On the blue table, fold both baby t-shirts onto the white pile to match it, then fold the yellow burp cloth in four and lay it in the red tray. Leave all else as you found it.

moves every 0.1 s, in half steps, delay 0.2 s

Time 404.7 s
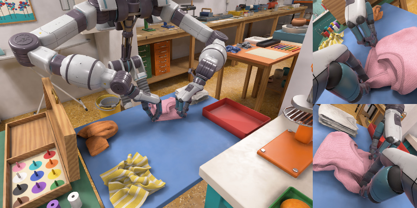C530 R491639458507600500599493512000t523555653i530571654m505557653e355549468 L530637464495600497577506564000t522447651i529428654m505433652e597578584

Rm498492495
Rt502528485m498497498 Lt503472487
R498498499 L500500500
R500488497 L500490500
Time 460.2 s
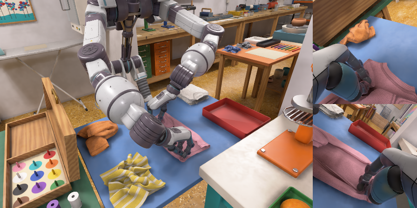C530 R519640394512599508582486555000t520563647i534560652m505565653e431561458 L497635445500600500593500537000t518444650i529430654m505434652e579560546

Lt507474487
Li493519491m501509496
Li491515492
hold
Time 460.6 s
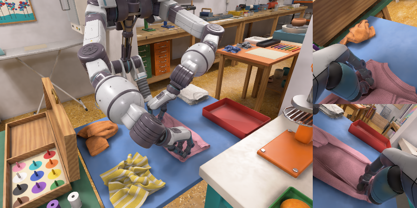C530 R519640394512599508582486555000t520563647i534560652m505565653e431561458 L497635445500600500593500537000t520443650i538437653m506434653e579560546

Li494518491m501510496
hold
R500498500 L503492500i498521490
R500490503499500502500 L504484501t509475488
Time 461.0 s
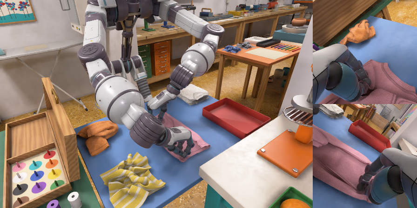C530 R519640394512599508582486555000t520563647i534560652m505565653e431561458 L497635445500600500593500537000t517443649i529433654m505433653e579560546

R505486503498500503500 L509482504500498500500
R508486506497500505500 L513486506500496500500
R515490510495500507500 L520490509500492500500i494518492e520486514
R518494513494500508500 L524494512502490501500e523486516
